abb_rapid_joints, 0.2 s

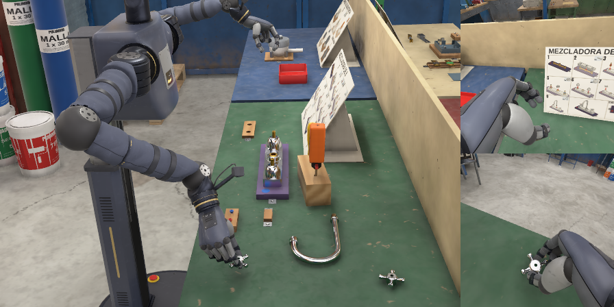R joints 85 97 -127 123 16 -67 154, 365 -525 44, 42 3 -91, 6 -100 0, 8, tips 15 31 124, 16 64 125, 7 44 67, -9 40 59, -21 40 54. L joints 107 114 -93 123 87 -57 49, 403 458 283, 24 -44 -87, -88 -48 0, 38, tips 15 -21 124, 23 -74 125, 6 -73 126, -10 -41 66, -21 -39 60. Torso joints 767. Base. Camera 498 -1589 838, -11 89 -43, 99 10 -6
T_ROB_R: MoveAbsJ [84.8,96.6,-127.1,123.4,15.5,-67.1,154.4], vmax, fine, tool0;
T_ROB_R: g_MoveTo 8.1;
T_ROB_R: Set_thumb [14.8,30.9,123.8];
T_ROB_R: Set_index [15.8,64.2,125.2];
T_ROB_R: Set_middle [6.7,43.9,66.7];
T_ROB_R: Set_ring [-9.5,40.0,59.3];
T_ROB_R: Set_little [-21.2,40.1,53.8];
T_ROB_L: MoveAbsJ [106.5,114.2,-93.4,123.3,86.9,-57.5,48.7], vmax, fine, tool0;
T_ROB_L: g_MoveTo 37.7;
T_ROB_L: Set_thumb [15.4,-20.5,124.3];
T_ROB_L: Set_index [23.3,-73.6,124.9];
T_ROB_L: Set_middle [6.3,-72.9,125.6];
T_ROB_L: Set_ring [-9.9,-40.6,65.8];
T_ROB_L: Set_little [-21.4,-39.1,59.7];
Set_torso [766.8];
Set_base [0.0,0.0,0.0];

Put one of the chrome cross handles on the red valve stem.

T_ROB_R: MoveAbsJ [82.7,97.2,-124.0,124.2,16.2,-67.4,153.5], vmax, fine, tool0;
T_ROB_R: g_MoveTo 0.0;
T_ROB_R: Set_thumb [16.0,44.2,119.9];
T_ROB_R: Set_index [17.2,51.7,121.2];
T_ROB_R: Set_middle [6.6,43.9,64.1];
T_ROB_R: Set_ring [-9.5,40.6,57.6];
T_ROB_R: Set_little [-21.0,40.6,52.7];
T_ROB_L: MoveAbsJ [106.4,114.3,-93.8,123.4,86.6,-57.0,48.7], vmax, fine, tool0;
T_ROB_L: Set_thumb [16.1,-20.7,124.5];
T_ROB_L: Set_ring [-10.0,-40.5,65.0];
T_ROB_L: Set_little [-20.8,-39.2,59.2];
Set_torso [769.2];
